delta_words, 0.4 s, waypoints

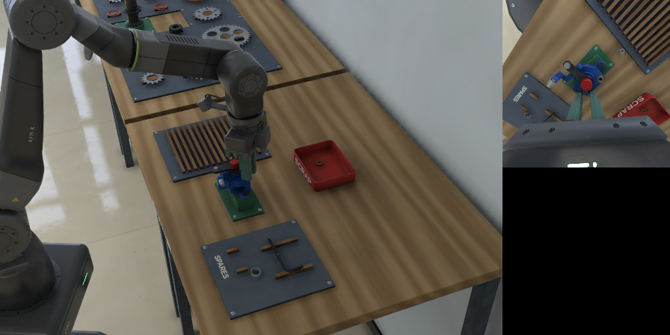R -44 857 1036, 0 100 0, 36 0 93, 14. Base. Camera 941, -3 63 77, 100 5 0

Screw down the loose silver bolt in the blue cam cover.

R up 1 away 5 ccw 41 close 14 B500500500
